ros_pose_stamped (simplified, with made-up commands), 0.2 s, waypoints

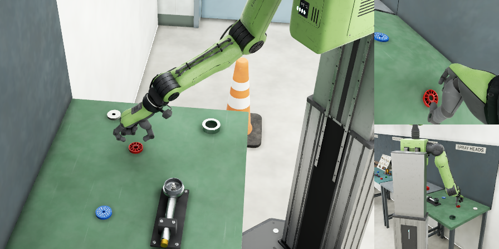R 422 -363 36, 0 -1 -100, 88 -48 1, 34, tips 15 13 110, 15 80 111, 6 44 74, -10 40 66. Camera 981 810 1207, -41 -64 -65, -84 54 0
pose: {position: {x: 0.4218, y: -0.3632, z: 0.0359}, orientation: {x: 0.861, y: 0.508, z: 0.000, w: 0.003}}
gripper: {position: 0.0338}
thumb: {thumb_x: 0.0154, thumb_y: 0.0133, thumb_z: 0.1104}
index: {index_x: 0.0151, index_y: 0.0805, index_z: 0.1110}
middle: {middle_x: 0.0062, middle_y: 0.0437, middle_z: 0.0742}
ring: {ring_x: -0.0101, ring_y: 0.0402, ring_z: 0.0660}

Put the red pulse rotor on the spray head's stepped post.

pose: {position: {x: 0.4190, y: -0.3640, z: 0.0227}, orientation: {x: 0.859, y: 0.512, z: 0.001, w: 0.003}}
gripper: {position: 0.0340}
thumb: {thumb_x: 0.0153, thumb_y: 0.0131, thumb_z: 0.1104}
index: {index_x: 0.0148, index_y: 0.0806, index_z: 0.1110}
middle: {middle_x: 0.0062, middle_y: 0.0437, middle_z: 0.0743}
ring: {ring_x: -0.0100, ring_y: 0.0402, ring_z: 0.0661}
